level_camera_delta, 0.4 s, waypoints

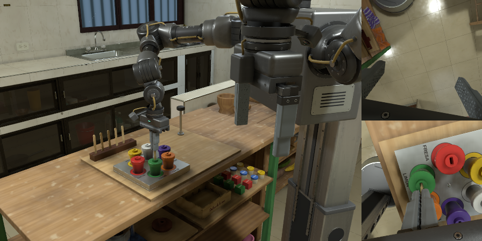R -99 526 1141, -2 100 -3, -73 0 69, 2. L 116 187 461, 0 100 0, 27 0 -96, 110. Base. Camera 677, 0 35 94, 100 0 0

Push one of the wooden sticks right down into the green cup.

R499532500499500501512 L500500501 B500500500
